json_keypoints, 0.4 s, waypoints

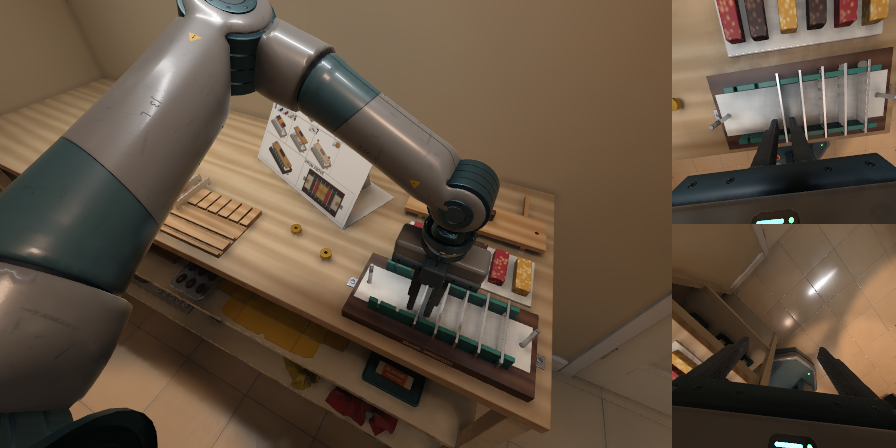R 432 -491 125, 0 0 -100, -87 -49 0, 128. L 447 -43 61, 0 1 -100, -18 -98 0, 20. Base. Camera 132 20 562, 67 20 -72, 29 -96 0
{"right": {"points": [431.8, -491.5, 245.4, 496.2, -454.7, 125.4, 367.2, -527.3, 125.3]}, "left": {"points": [447.7, -44.0, 181.3, 443.7, -62.9, 61.2, 450.7, -23.8, 61.4]}, "base": [0.0, 0.0, 0.000]}

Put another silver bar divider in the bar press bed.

{"right": {"points": [431.6, -491.7, 245.4, 496.0, -454.9, 125.5, 367.0, -527.5, 125.3]}, "left": {"points": [469.9, 36.5, 231.1, 465.6, 17.5, 111.1, 472.7, 56.6, 111.2]}, "base": [0.1, 0.0, 0.000]}
